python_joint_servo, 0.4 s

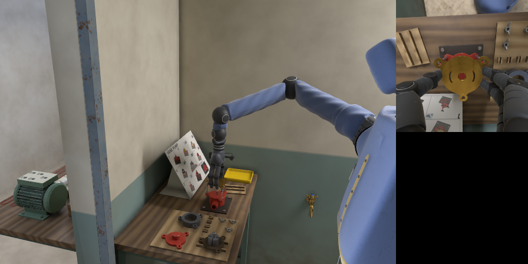R joints 109 52 -119 105 -73 7 52, 739 -386 142, 0 0 -100, 1 100 0, 83, tips 0 -54 177, 15 51 178, -15 51 178. Torso joints 734. Base. Camera 295 1044 882, 35 -89 -30, -93 -37 1
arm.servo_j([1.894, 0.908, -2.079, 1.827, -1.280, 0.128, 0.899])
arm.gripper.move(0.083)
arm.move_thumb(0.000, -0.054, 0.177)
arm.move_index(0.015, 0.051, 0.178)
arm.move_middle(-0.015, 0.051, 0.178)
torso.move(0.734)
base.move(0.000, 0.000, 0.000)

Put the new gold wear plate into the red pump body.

arm.servo_j([1.872, 0.909, -2.077, 1.817, -1.263, 0.122, 0.891])
arm.gripper.move(0.068)
arm.move_thumb(0.000, -0.036, 0.175)
arm.move_index(0.015, 0.036, 0.177)
arm.move_middle(-0.015, 0.036, 0.176)
